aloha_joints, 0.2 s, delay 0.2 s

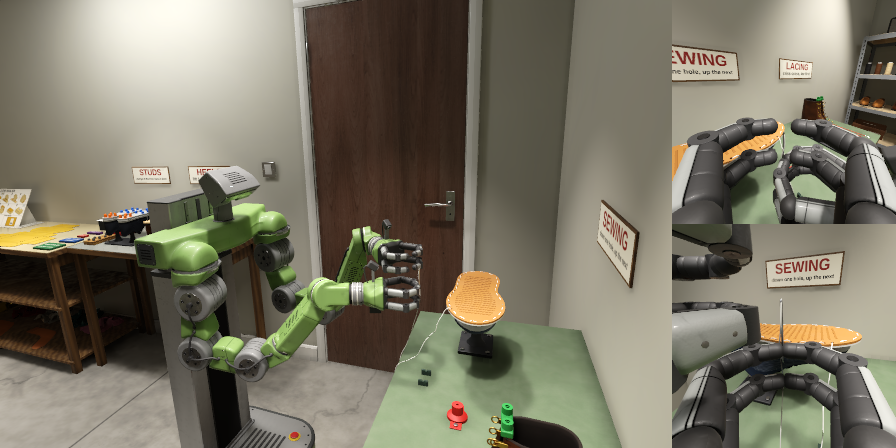R joints -11 -8 78 71 26 -60 100, 680 -52 1001, 95 31 0, 31 -95 0, 0, tips 18 -7 130, 18 5 130, -18 6 130, -18 -6 130. L joints -11 20 55 80 55 -82 101, 655 -35 1076, 77 -64 0, -64 -77 0, 12, tips 18 14 131, 18 -14 131, -18 -14 131, -18 14 131. Torso joints 392. Base. Camera 890 -1037 1444, -40 89 -24, 92 40 -5
[-0.186, 0.355, 0.963, 1.404, 0.961, -1.432, 1.766, 0.10, 0.018, 0.014, 0.131, 0.018, -0.014, 0.131, -0.018, -0.014, 0.131, -0.018, 0.014, 0.131, -0.186, -0.147, 1.369, 1.239, 0.452, -1.051, 1.744, 0.00, 0.018, -0.007, 0.130, 0.018, 0.005, 0.130, -0.018, 0.006, 0.130, -0.018, -0.006, 0.130, 0.392, 0.000, 0.000, 0.000]

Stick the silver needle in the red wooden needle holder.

[-0.211, 0.415, 0.924, 1.343, 0.924, -1.382, 1.735, 0.10, 0.018, 0.014, 0.131, 0.018, -0.014, 0.131, -0.018, -0.014, 0.131, -0.018, 0.014, 0.131, -0.186, -0.147, 1.369, 1.239, 0.452, -1.051, 1.744, 0.00, 0.018, -0.005, 0.128, 0.018, 0.000, 0.127, -0.018, 0.001, 0.128, -0.018, -0.002, 0.127, 0.392, 0.000, 0.000, 0.000]
